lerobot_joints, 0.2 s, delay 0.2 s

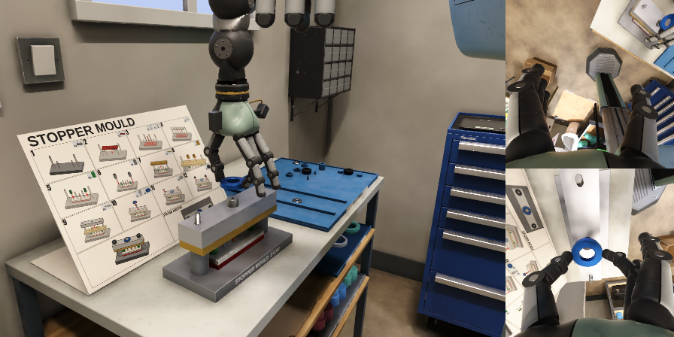R joints 92 14 -111 94 -69 1 17, 494 -34 176, -1 0 -100, -89 46 1, 44, tips 0 -36 145, 23 78 145, 0 26 146, -23 77 145. L joints 151 50 -125 136 -74 36 -100, 373 243 446, 0 0 -100, 0 -100 0, 126, tips 0 76 145, 23 -74 147, 0 -74 147, -23 -74 147. Torso joints 929. Base. Camera 355 640 418, 15 -94 -31, -99 -16 1
{"right_j1.pos": 92.4, "right_j2.pos": 13.7, "right_j3.pos": -111.1, "right_j4.pos": 94.1, "right_j5.pos": -69.4, "right_j6.pos": 1.5, "right_j7.pos": 17.2, "right_grip.pos": 35, "right_thumb_x.pos": 0.0, "right_thumb_y.pos": -35.7, "right_thumb_z.pos": 144.7, "right_index_x.pos": 23.0, "right_index_y.pos": 78.0, "right_index_z.pos": 145.3, "right_middle_x.pos": 0.0, "right_middle_y.pos": 26.2, "right_middle_z.pos": 146.3, "right_ring_x.pos": -23.0, "right_ring_y.pos": 77.0, "right_ring_z.pos": 144.9, "left_j1.pos": 151.1, "left_j2.pos": 49.6, "left_j3.pos": -125.4, "left_j4.pos": 136.1, "left_j5.pos": -73.8, "left_j6.pos": 35.5, "left_j7.pos": -100.4, "left_grip.pos": 100, "left_thumb_x.pos": 0.0, "left_thumb_y.pos": 75.7, "left_thumb_z.pos": 144.9, "left_index_x.pos": 23.0, "left_index_y.pos": -74.0, "left_index_z.pos": 146.6, "left_middle_x.pos": 0.0, "left_middle_y.pos": -74.0, "left_middle_z.pos": 146.6, "left_ring_x.pos": -23.0, "left_ring_y.pos": -74.0, "left_ring_z.pos": 146.6, "t1.pos": 929.4, "forward.pos": 0.0, "left.pos": 0.0, "turn_left.pos": 0.0}

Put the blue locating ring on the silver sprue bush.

{"right_j1.pos": 91.2, "right_j2.pos": 13.0, "right_j3.pos": -111.6, "right_j4.pos": 93.0, "right_j5.pos": -68.4, "right_j6.pos": 0.3, "right_j7.pos": 16.5, "right_grip.pos": 23, "right_thumb_x.pos": 0.0, "right_thumb_y.pos": -23.7, "right_thumb_z.pos": 142.9, "right_index_x.pos": 23.0, "right_index_y.pos": 77.9, "right_index_z.pos": 145.3, "right_middle_x.pos": 0.0, "right_middle_y.pos": 10.4, "right_middle_z.pos": 142.1, "right_ring_x.pos": -23.0, "right_ring_y.pos": 77.7, "right_ring_z.pos": 144.7, "left_j1.pos": 151.0, "left_j2.pos": 49.8, "left_j3.pos": -125.5, "left_j4.pos": 136.2, "left_j5.pos": -73.8, "left_j6.pos": 35.4, "left_j7.pos": -100.5, "left_grip.pos": 100, "left_thumb_x.pos": 0.0, "left_thumb_y.pos": 75.7, "left_thumb_z.pos": 144.9, "left_index_x.pos": 23.0, "left_index_y.pos": -74.0, "left_index_z.pos": 146.6, "left_middle_x.pos": 0.0, "left_middle_y.pos": -74.0, "left_middle_z.pos": 146.6, "left_ring_x.pos": -23.0, "left_ring_y.pos": -74.0, "left_ring_z.pos": 146.6, "t1.pos": 929.6, "forward.pos": 0.1, "left.pos": 0.2, "turn_left.pos": 0.0}
